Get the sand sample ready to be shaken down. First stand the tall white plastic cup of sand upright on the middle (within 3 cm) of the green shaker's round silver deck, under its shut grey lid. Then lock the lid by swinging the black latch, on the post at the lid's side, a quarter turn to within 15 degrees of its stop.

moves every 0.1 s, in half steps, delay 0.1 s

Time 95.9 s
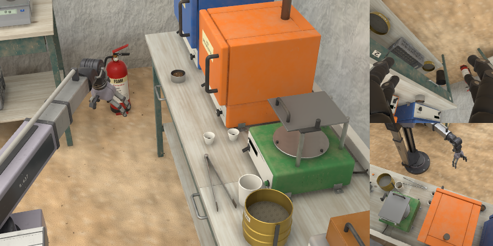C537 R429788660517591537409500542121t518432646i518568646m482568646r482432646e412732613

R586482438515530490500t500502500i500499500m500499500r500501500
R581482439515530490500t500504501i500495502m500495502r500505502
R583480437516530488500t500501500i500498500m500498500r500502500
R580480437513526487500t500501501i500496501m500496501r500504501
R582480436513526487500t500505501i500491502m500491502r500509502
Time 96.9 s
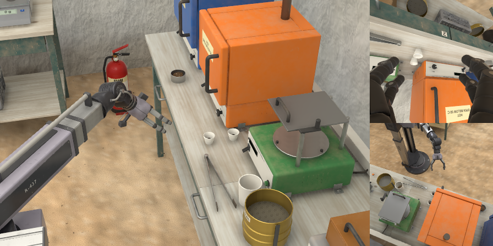C537 R475776625557572539443500582108t518437647i518561648m482561648r482439648e429732578

R578472434509526483500i500502499m500502499r500498499
R576472432508526484500
R578472434508526484500t500501500
R575472433506524482500
R575470431506524482500t500501500
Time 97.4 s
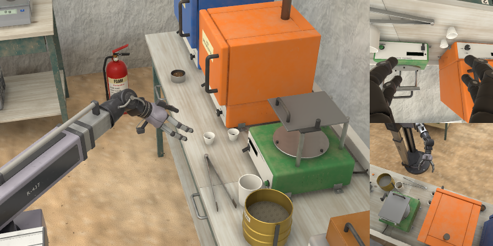C537 R497769606575560529464500593109t518438646i518563647m482563647r482437647e438732567

R574470432505524483500t500503501i500496501m500496501r500504501
R575468431504526482500t500507501i500490501m500490501r500510501
R574468432504526482500t500502501i500496501m500496501r500504501
R574466432504524482500t500508501i500489501m500489501r500511501
R571466432501524482500t500498499i500504499m500504499r500496499
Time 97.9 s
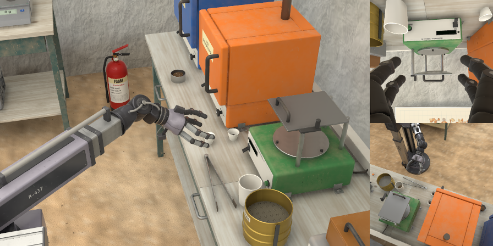C537 R518760586588545513486500599096t518443648i518555648m482555648r482445648e448732559

R569468433501524482500t500496499i500504499m500504499r500496499
R563470438500522484500t500496499
R554474445499518486500
R539480459500514490500
R526486472501510492500
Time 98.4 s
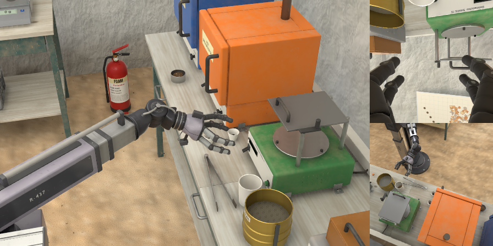C537 R534752570594533496504500600101t518441647i518558647m482558647r482442647e459732555

R516490485
R506496495499502498500
R502498499
hold
hold
R500502500500500500500
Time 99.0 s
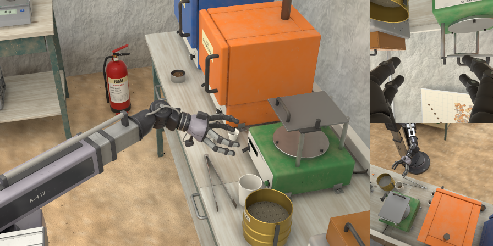C537 R536751568595531494507500600101t518441647i518559647m482559647r482441647e460732554

R500510500e498510501
R500522500e498522501
R500532500e498534501
R500540500e500538500
R500550500e501544502
R500558500e503544500
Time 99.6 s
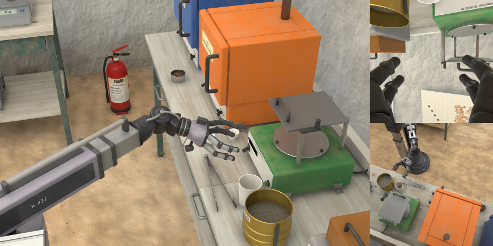C537 R536759568595531494507500600101t518441647i518559647m482559647r482441647e460741554

R500556500e501544502
R500552500e501544502
R500548500e501542502
R500548500e500544500
R500546500e500542500
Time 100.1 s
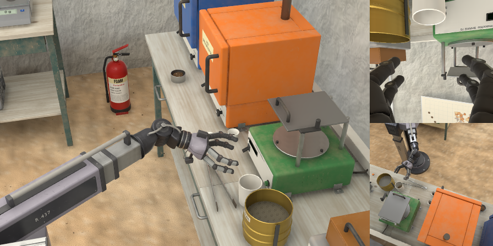C537 R536773568594533494507500600101t518441647i518559647m482559647r482441647e460754554

R500550500e501544502
R500550500e501542502
R500548500e501544502
R500548500e501542502
R500548500e500542500
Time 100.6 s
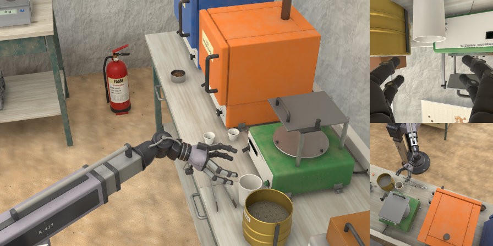C537 R536785568594533494507500600101t518441647i518559647m482559647r482441647e460766554

R500548500e500542500
R500548500e500544500
R500548500e500544500
R500548500e501542502
R500548500e500544500
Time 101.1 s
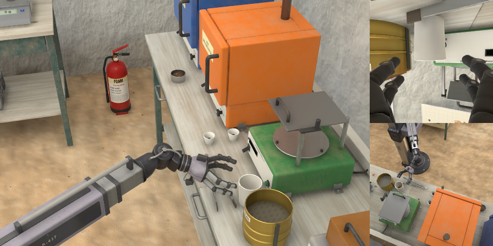C537 R536797568594532494507500600101t518441647i518559647m482559647r482441647e460779554

R500542500e498544501
R500532500e498538501
R500520500e498524501
R500510500e500510500
hold
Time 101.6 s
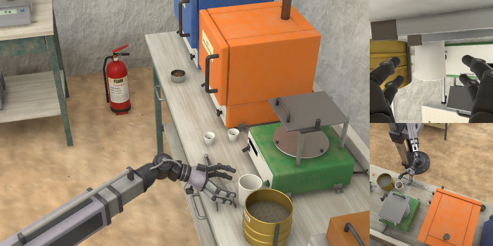C537 R536806568595531494507500600101t518441647i518559647m482559647r482441647e460787554

hold
R512500499
R524500499t500501500i500499500m500499500r500501500
R536502497t500505500i500495500m500495500r500505500
R540502496t500503500i500499500m500499500r500501500
